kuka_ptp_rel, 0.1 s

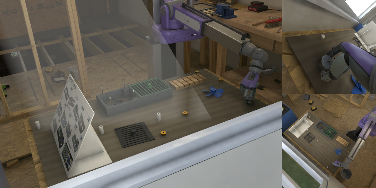R joints -16 80 282 -37 -71 80, 848 126 41, 0 0 -100, 57 -82 0, 60, tips 15 10 122, 24 84 123, 6 85 123, -8 31 78, -18 32 70. Torso joints 691. Base. Camera 2057 -758 870, -85 20 -48, 27 96 -7

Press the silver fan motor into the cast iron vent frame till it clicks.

GRIP(52.9)
SET_thumb({thumb_x 0.0, thumb_y 1.3, thumb_z 0.0})
SET_index({index_x 0.0, index_y -1.5, index_z 0.0})
SET_middle({middle_x 0.0, middle_y -1.1, middle_z 0.0})
